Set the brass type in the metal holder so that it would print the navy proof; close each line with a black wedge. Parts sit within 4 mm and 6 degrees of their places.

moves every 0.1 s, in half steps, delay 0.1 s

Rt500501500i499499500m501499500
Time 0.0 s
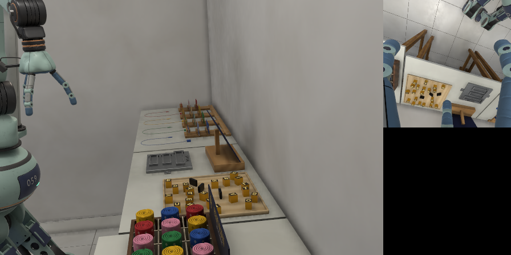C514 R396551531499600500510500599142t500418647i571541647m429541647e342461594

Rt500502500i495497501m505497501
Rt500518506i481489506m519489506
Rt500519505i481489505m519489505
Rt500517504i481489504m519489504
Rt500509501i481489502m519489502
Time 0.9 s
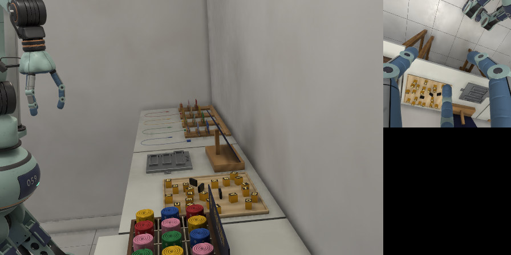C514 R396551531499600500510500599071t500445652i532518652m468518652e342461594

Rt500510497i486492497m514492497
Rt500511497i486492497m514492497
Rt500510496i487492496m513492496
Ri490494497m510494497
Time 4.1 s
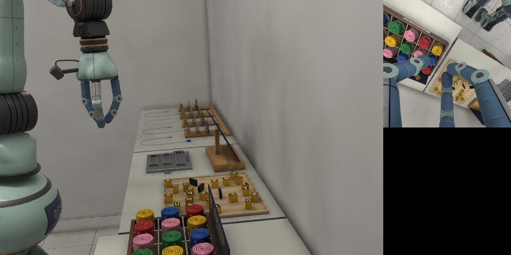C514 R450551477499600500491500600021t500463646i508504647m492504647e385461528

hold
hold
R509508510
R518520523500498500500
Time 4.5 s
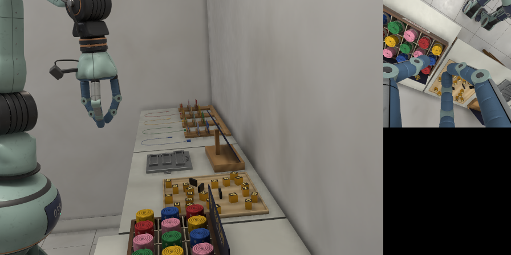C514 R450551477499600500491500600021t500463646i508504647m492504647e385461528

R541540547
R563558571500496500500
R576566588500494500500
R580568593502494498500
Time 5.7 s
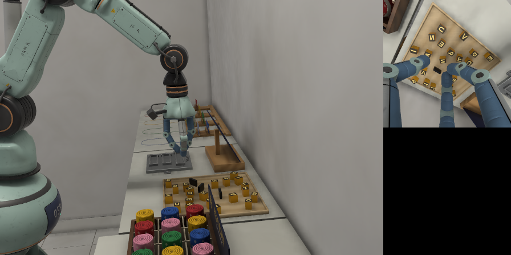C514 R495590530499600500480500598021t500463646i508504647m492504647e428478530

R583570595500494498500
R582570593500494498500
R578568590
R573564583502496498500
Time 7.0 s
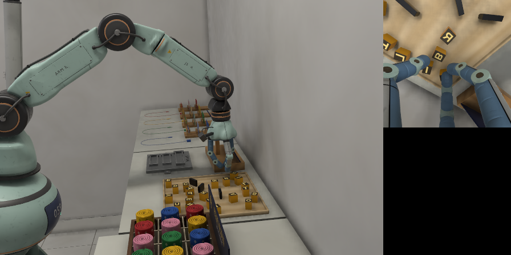C514 R522615561500600500473500596021t500463646i508504647m492504647e451505544

R503532496
R502540498500498500500
R500538498
R500528498
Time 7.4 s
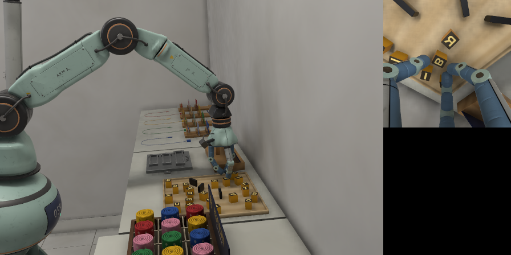C514 R522622561500600500471500596021t500463646i508504647m492504647e453509544

R500516500
R500510500
hold
hold
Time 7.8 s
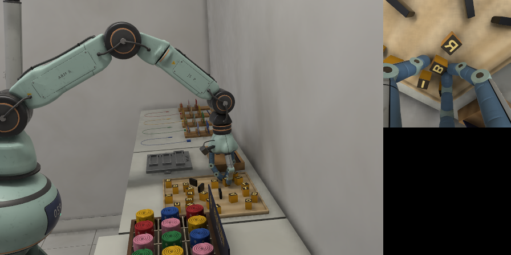C514 R522625560500600500471500596021t500463646i508504647m492504647e454510544

hold
Rt500511500
hold
hold
Rt500509500
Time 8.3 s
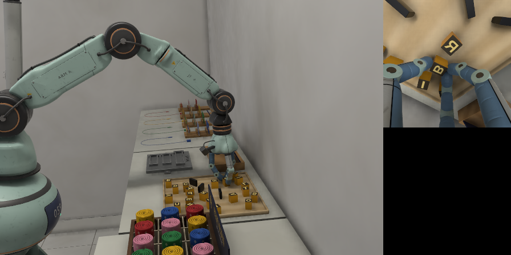C514 R522625560500600500471500596016t500470647i508505647m492505647e454510544

Rt500511499i498498500m501498500
Rt500514498i498497499m502497499
Rt500515495i497495498m503495498
R500502502t500515494i497492497m503492497
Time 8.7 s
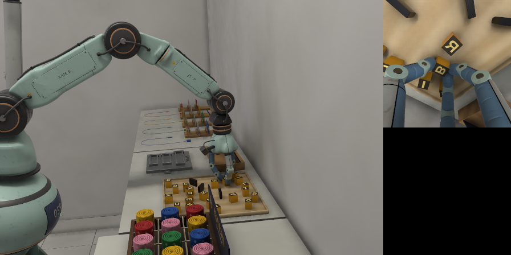C514 R522625560500600500471500596015t500473648i507507648m493507648e454510544

Rt500514492i497490496m504490496
hold
hold
hold
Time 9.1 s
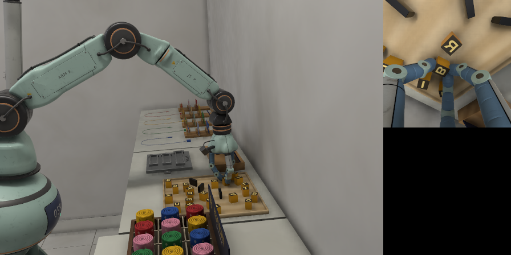C514 R522625561500600500471500596014t500473646i507506647m493506647e454510544

R500490500
R498476502
R491456507502508500500
R479444519502520500500
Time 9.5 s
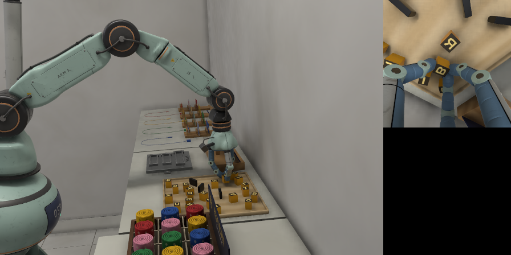C514 R522620561500600500473500596015t500473646i507506647m493506647e452507544

R455456541500544502500
R432476566500568502500
R424492578500584500500
R423498584500590500500
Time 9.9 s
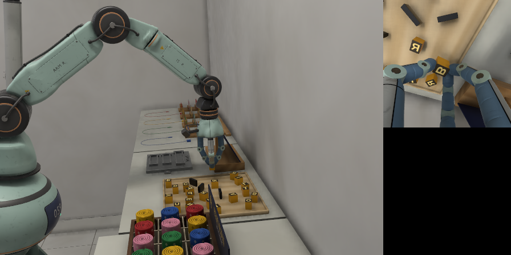C514 R509614574501600500519500598015t500473646i507506647m493506647e444497549

R429500585500592502500
R434500588502594502500
R443498588502592502500
R449500587502592502500
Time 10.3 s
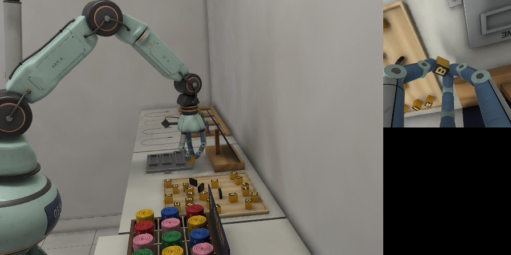C514 R494614593500600500577500564015t500473646i507506647m493506647e438494558

R458500582500588502500
R465500577500580500500
R479502553502554500500
R491502527502530500500
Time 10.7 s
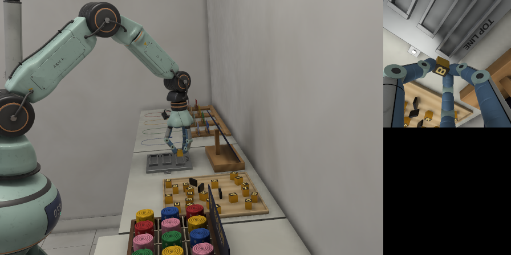C514 R487614608500600499599500514015t500473646i507506647m493506647e435495566

R496502510502514500500
hold
R500500500
hold
hold
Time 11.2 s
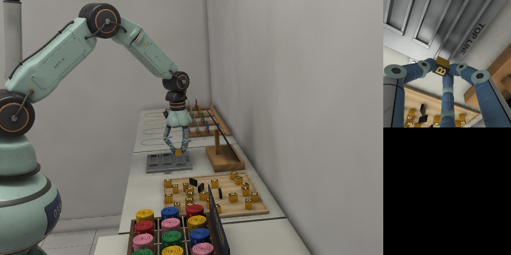C514 R486614609500600500600500508015t500473646i507506647m493506647e435496567

R504508501
R506516501
R506518501
R504516501500502498500
R500518500
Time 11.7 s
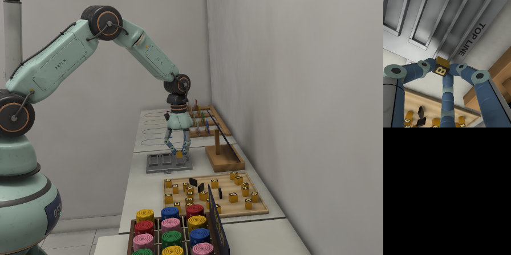C514 R488618610500600500600500508015t500473646i507506647m493506647e436498568

R498520500
R500518500
R500514500
R500512498
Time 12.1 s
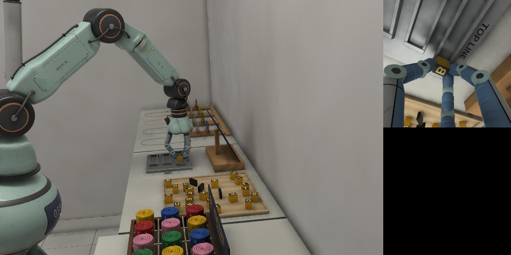C514 R487622610501600500600499507015t500473646i507506647m493506647e437500569

R500510498
R500506498
R500502498
Rt500501501i499496499m500496499
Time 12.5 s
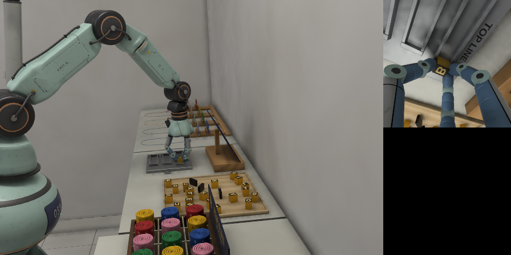C514 R488623609501600500600499507014t500473646i507506647m493506647e438501569

R500502498i499495498m500495498
Ri499493498m500493498
Rt500506499i498493497m501493497
Rt500491500i497493497m501493498
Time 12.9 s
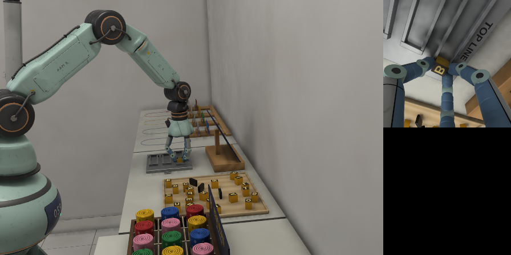C514 R488623609501600500600499507016t500470648i508504647m493504647e438501569

Rt500484499
Rt500486498i496494497m502494499
Rt500489498i496497497m502496499
Rt500499500i496500498m502499500
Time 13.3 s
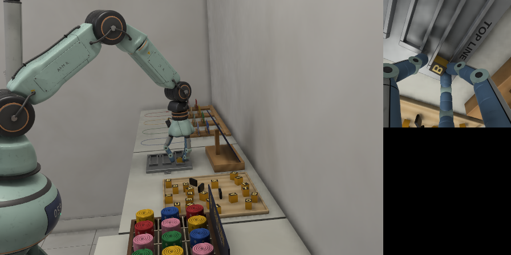C514 R488623609501600500600499507023t500456647i507502646m493502646e438501568

Rt500504501i496502499m501501501
Ri496503500m501503501
Rt500505501i500501501m500501500
Rt500506500m499501498
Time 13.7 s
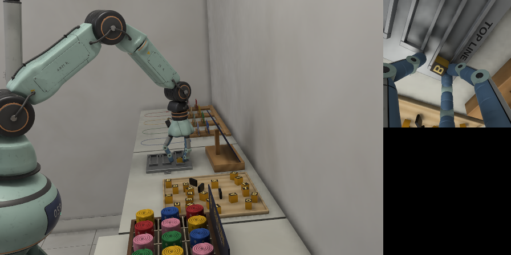C514 R488623609501600500600499507023t500458648i507505647m493505647e438501568

Rt500506500m500499499
Rt500504500m500498499
Rt500498500i500498499
Rt500496500m501498500
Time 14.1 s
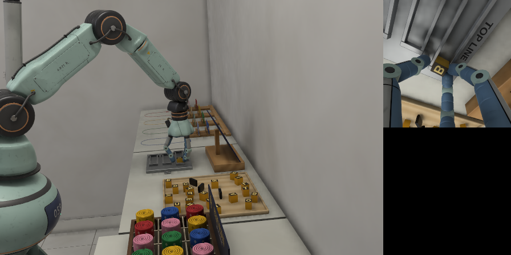C514 R488623609501600500600499507020t500463648i507505647m492505647e438501569

Ri500497499m502497500
R502500500i500497499
R506498501i499497499m502496499
R506490501
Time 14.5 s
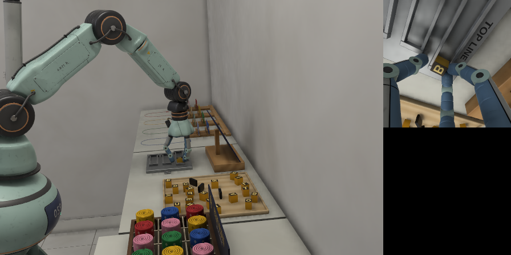C514 R488623609501600500600499507022t500460648i508503646m493503647e438501568

R504480499500494500500i498500500m501499499
R506474487500478500500t500501499i499502500m500501499
R511476473498460500500t500502499m500502500
R517484458500436500500m500502500
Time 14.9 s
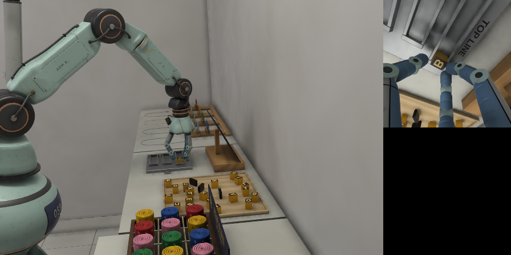C514 R489619607501600500598499518021t500460647i507503647m493502646e437498566

R521496447500416500500t500502500
R522500441500406500500
R522500441498406500500t500501500
R524500441498406500500
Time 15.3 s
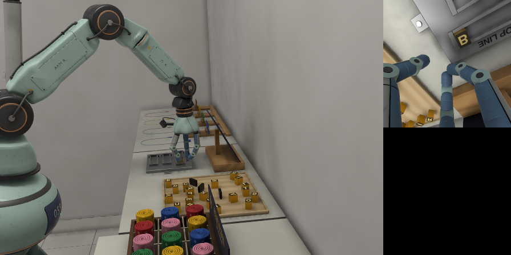C514 R495618594500600501562499578020t500462647i507504647m493504647e439496560

R524502441498406500500
R522500439500404500500
R522500441500404500500
R524500441498404498500
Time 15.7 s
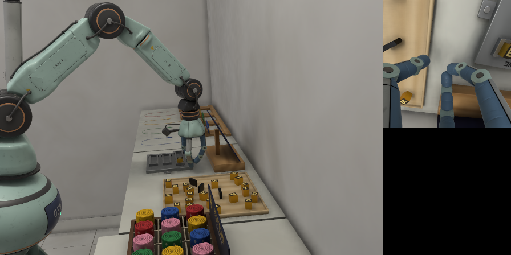C514 R499618581500600501496499600020t500462647i507504647m493504647e442496553

R524500441498406498500
R522500441498404500500
R524500441498404500500
R524500441500404500500
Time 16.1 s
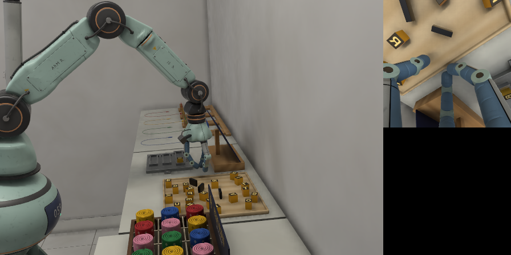C514 R504618570500600500439499579020t500462647i507504647m493504647e444496547

R522500441500406500500
R521504445498410498500
R521508449498416498500
R514510464500440498500
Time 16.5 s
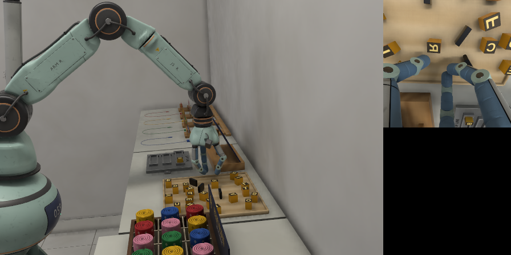C514 R509619556500600500401500516020t500462647i507504647m493504647e446498542

R508510479500466500500
hold
R500502498498496500500
hold
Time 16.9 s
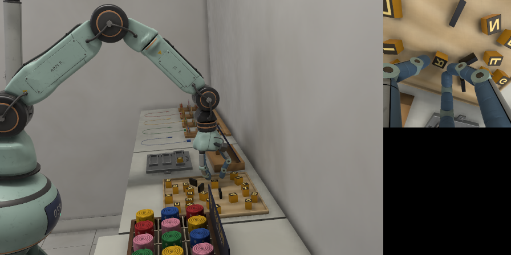C514 R510620554499600500400499500020t500462647i507504647m493504647e447499540

hold
R500506500
R498514500
R498520500
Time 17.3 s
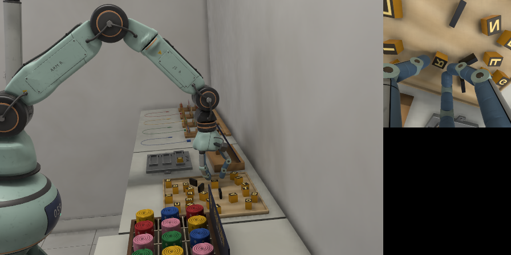C514 R510621554500600500400500500020t500462647i507504647m493504647e448499541

R500522500
R500516500
R500510500
hold
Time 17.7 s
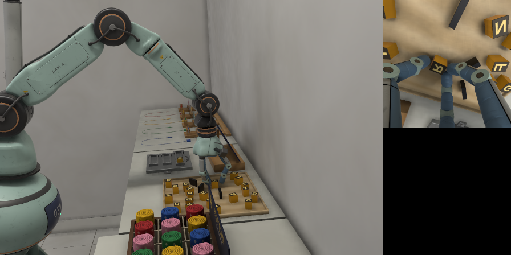C514 R510625553500600500400500500020t500462647i507504647m493504647e449501541

hold
hold
Rt500511500
hold
hold
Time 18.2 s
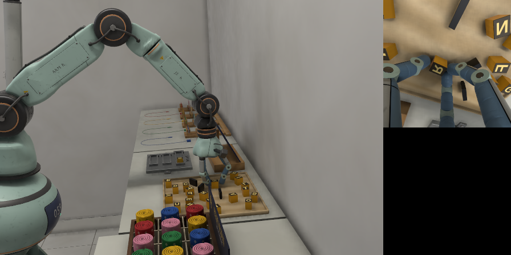C514 R510625553500600500400500500017t500467647i507504647m493504647e449501541

Rt500509499
Rt500512497
Rt500514496i499497500m502497499
Rt500515495i498495500m502495499
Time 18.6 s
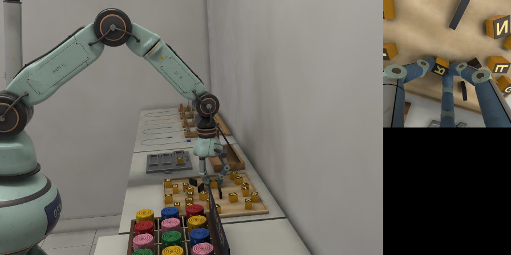C514 R510625553500600500400500500016t500473647i507507647m493507647e449501541

Rt500514494i498492499m502492498
Rt500514493i497490497m503489497
hold
hold
